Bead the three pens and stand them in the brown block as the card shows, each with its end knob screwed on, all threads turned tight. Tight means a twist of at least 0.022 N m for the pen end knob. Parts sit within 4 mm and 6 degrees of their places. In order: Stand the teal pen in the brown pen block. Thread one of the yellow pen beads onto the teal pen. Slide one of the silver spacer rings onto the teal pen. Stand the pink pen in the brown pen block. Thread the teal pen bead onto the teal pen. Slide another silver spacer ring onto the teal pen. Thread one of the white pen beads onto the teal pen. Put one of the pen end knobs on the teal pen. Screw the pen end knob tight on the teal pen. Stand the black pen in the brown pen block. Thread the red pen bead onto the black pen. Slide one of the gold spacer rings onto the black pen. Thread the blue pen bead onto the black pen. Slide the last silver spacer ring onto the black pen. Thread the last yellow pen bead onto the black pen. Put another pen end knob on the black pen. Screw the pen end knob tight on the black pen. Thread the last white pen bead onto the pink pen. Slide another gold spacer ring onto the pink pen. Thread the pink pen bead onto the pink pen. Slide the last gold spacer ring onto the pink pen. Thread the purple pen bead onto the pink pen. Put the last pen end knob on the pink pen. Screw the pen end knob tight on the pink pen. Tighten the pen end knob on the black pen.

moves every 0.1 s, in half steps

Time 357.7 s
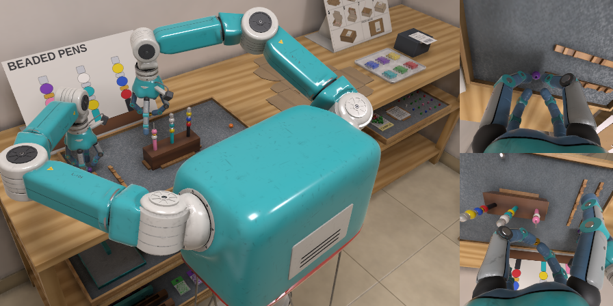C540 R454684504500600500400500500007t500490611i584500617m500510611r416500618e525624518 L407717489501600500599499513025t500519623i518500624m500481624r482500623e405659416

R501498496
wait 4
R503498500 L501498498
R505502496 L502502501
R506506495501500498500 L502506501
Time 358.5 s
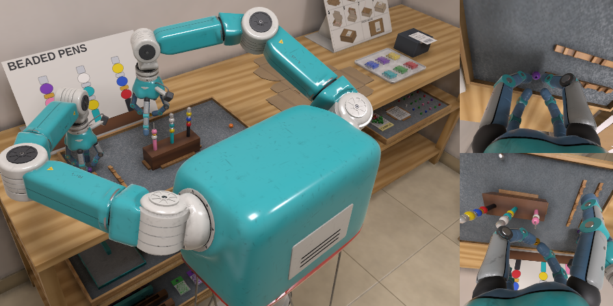C540 R454684504500600500400500500007t500490611i583500617m500510611r416500618e525624518 L407717489501600500599499513025t500519623i518500624m500481624r482500623e405659417

R506506495 L502506501
R506506495 L502506501502500501500
R508506496 L502506501
R508506496 L502506501
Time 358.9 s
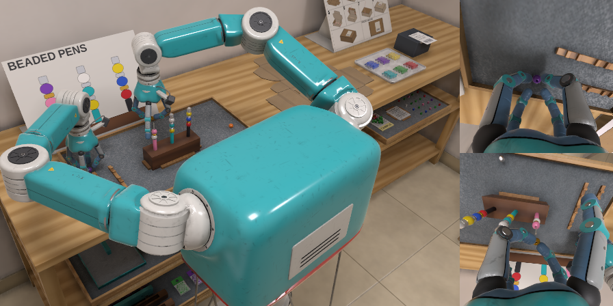C540 R455686503500600501400500500007t500490611i583500617m500510611r416500618e526624519 L408719489500600500599500513025t500519623i518500624m500481624r482500623e405660417

R505506496 L502508501
R505506496 L502508501
R502508497 L502506501
R501508498502500501500 L503506500
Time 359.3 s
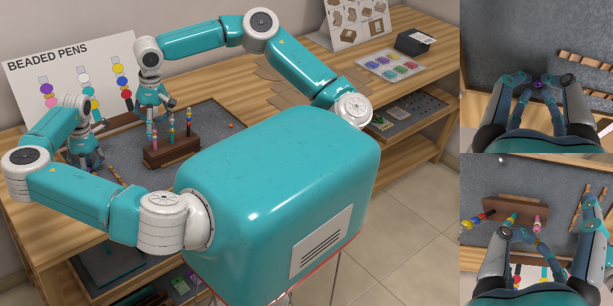C540 R456689502500600501400500500007t500490611i583500617m500510611r416500618e526625520 L408722490500600500599500513025t500519623i518500624m500481624r482500623e405662418

R501508498 L501506498
R501506498 L501504498
R501508498
R502508497
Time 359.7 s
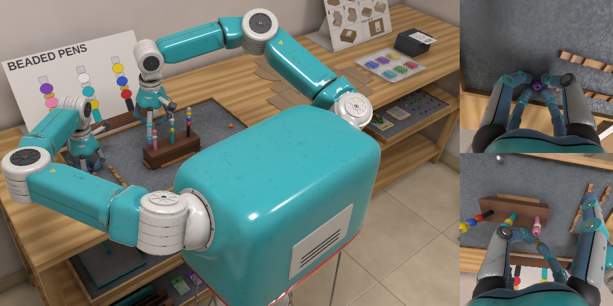C540 R456691502500600501400500500007t500490611i583500617m500510611r416500618e526626520 L408723490500600500599500513025t500519623i518500624m500481624r482500623e405662418

R502508497
R501508498 Lm500501500
R501508498 Lm500501499
R501508498
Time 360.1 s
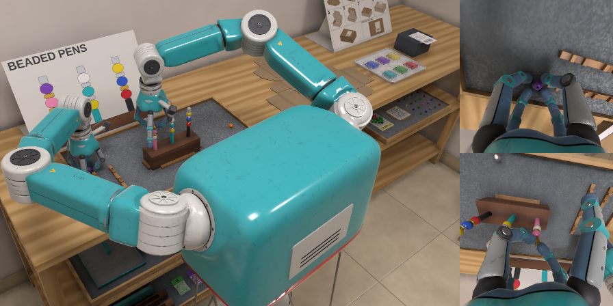C540 R456693502500600501400500500007t500490611i583500617m500510611r416500618e525627520 L408723490500600500599500513025t500519623i518500624m500481623r482500623e405662418

R501508498
R501506498
hold
hold
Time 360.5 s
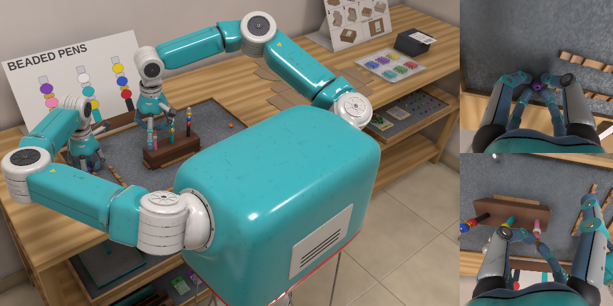C540 R456695502500600501400500500007t500490611i583500617m500510611r416500618e525628520 L408723490500600500599500513024t500519623i518500624m500482623r482500623e405662418

hold
Rt500502499m500497499r497500498 Lt500496501i494500500m500504501r505500500
R501494498t500501500m500499500r499500500
Rt500499500m500501500 Lt500495500m500504500r505500500
R501492498t500497500m500503500e499492494 L501498498499500502500t500494500i494500500m500506500r506500500
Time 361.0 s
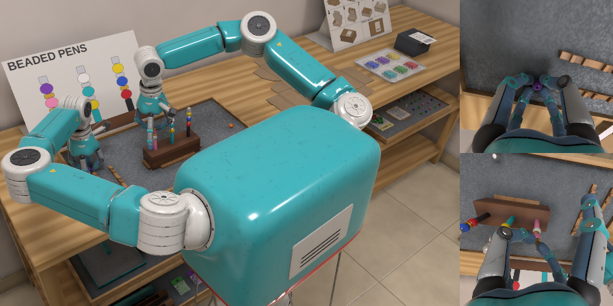C540 R456695502500600501400500500007t500490611i583500617m500510612r415500618e525627520 L408723490500600500599500513017t500515624i514500624m500485624r485500623e405662418

R501490498t500495500m500505500 Lt500494500i494500500m500506500r506500500
R501482498t500492500i505500497m500508500r495500497 Lt500499500i499500500r501500500
R500458500t500494500i508500495r492500494 Lt500496498i494500497m500504498r505500497
R506438502i509500494 L501498498t500495497i492500496m500506496r507500496
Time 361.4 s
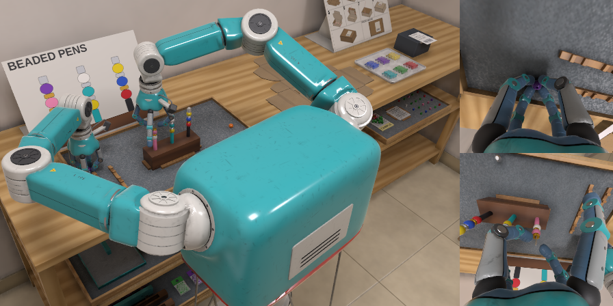C540 R456690502500600501400500500021t500483611i587500616m500517611r412500615e526625519 L408723490499600500599501513013t500514624i513500624m500488624r486500624e406662418

R536446509i508500494r496500497 L501486498t500494497
R567470521i506500495r497500497e558464539 L506468499m500505497
R587488528498500499500r497500497e573468550 L528444506i493500497
R593500530r497500497e577478551 L552428511
